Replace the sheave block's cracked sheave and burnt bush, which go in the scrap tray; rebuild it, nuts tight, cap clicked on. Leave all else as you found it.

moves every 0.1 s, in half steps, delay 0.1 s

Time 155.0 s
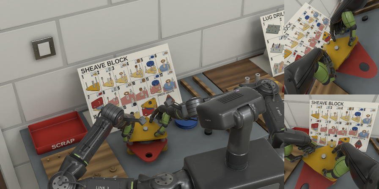C536 R495765560445583486469495595044t523507623i515589624m506543574r490540566l478539559e601734569 L469768549500600500462500408010t518471606i518435608m506457575r490460566l478461560e423746467

L501500502
hold
hold
Ri495494501
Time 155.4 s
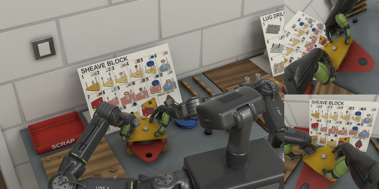C536 R495765560445583486469496595044t523507623i515589623m506543574r490540566l478539559e601734569 L469768549500600500458500409010t518471606i518435608m506457575r490460566l478461560e423746467

Lt500495500i501505500
hold
L501498502i500505500
Lt500502500i499500500
Rt495501501i496494501 L501500504500492500500t500500498i500503498m500500498r500500499l501500499
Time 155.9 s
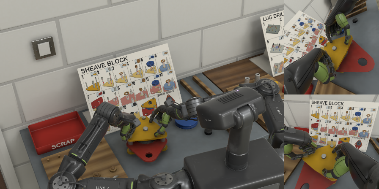C536 R495765560445583486469495595044t523507623i515589624m506543574r490540566l478539559e601734569 L469768549500600500458500409005t518468607i518439608m506457575r490460566l478461560e423746467

L501500504500478500500t500497498i501505497m500500497r500500497l501500497
L499498502500476500500t500495498m500500497
Rt495501500i496494500 L499494502500486500500t501494499i501506498m500500497r500500497l501500497
L501490502m500500497r500500497l501499497
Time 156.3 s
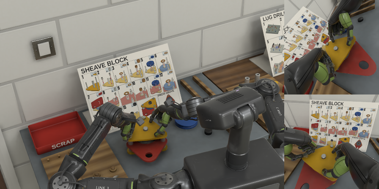C536 R495765560445583486469495595043t523507624i515589625m506543574r490540566l478539559e601734569 L469767549500600500469500405005t518468606i518439607m506457572r490460564l479461557e423746467

Rt494500500 L501484504m500500497r500500497
L492482502500496500500t500494497i501507497m500500497r500500497l500500498
Rt494500500i496495500 L479482500500486500500m500500497r500500497l500500498
L464486498500476500500
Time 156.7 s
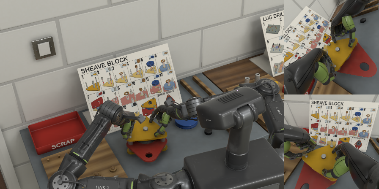C536 R495765560445583486469495595044t523507624i515589624m506543574r490540566l478539559e601734569 L469764548500600500472500404004t518468606i518440608m506457568r490460561l479460554e423745467

L449492497498470501500m500500497r500499497l500499498
Rt494500500 L438498494498466501500
L434500495500464500500
L439510493500464500500m500499498r499499499l500499499
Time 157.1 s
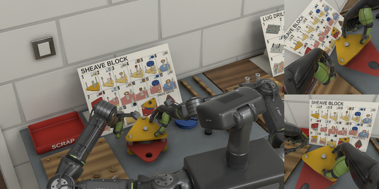C536 R495765560445583486469495595044t522507624i515589624m506543574r490540566l478539559e601734569 L458762547500600500492500400004t518468606i518440608m506456565r490459557l479460552e423744462

Rt494499500i496496500 L446526496500464500500
L460544498498464501500
L473556500498464501500r500498499l500499500
L485562500501464502500
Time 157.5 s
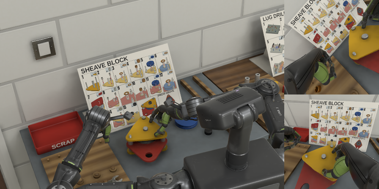C536 R495765560445583486469495595044t522507623i515589624m506543574r490540566l478539559e601734569 L446769545500600500523499403005t518468606i518440608m506456563r490459556l478459551e423745455

L494564502501464502500
Ri496496500 L499560502500470500500
L501552504500478500500
L501538504500486500500e499502504
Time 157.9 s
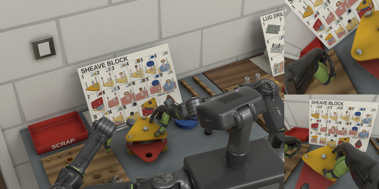C536 R495765560445583486469495595044t522507623i515589624m506543574r490540566l478539559e601734569 L444781545500600500543500410005t518467606i518440608m506456563r490457556l478458551e423747455

L501524504
L499512502
Ri496496500 L501506502498500501500
hold
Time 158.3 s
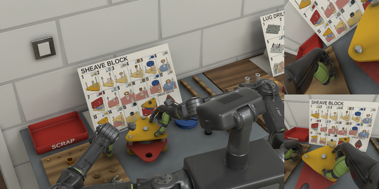C536 R495765560445583486469495595044t522507623i515589624m506543574r490540566l478539559e601734569 L444787545500600500549500413005t518468606i518440608m506456563r490457556l478458551e423747455

Rt494498500
hold
Ri496497500 Lt500497499i501504498
Lt500501500i500501500
Lt500502500i500498500
